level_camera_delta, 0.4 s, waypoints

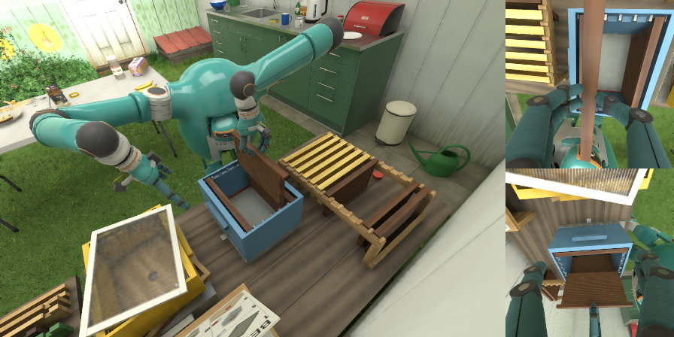R -263 468 415, 30 93 22, -57 -1 82, 126, tips 0 -75 146, 12 74 146, -12 74 146. L -27 488 580, 8 100 6, -81 10 -58, 16, tips 0 16 144, 12 -17 146, -12 -17 146. Base. Camera 1528, -6 70 71, 100 8 0

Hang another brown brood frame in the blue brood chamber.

R500500500t500500500i500500500m500500500 L500594500499499499485t500472485i500525489m500525489 B500500500
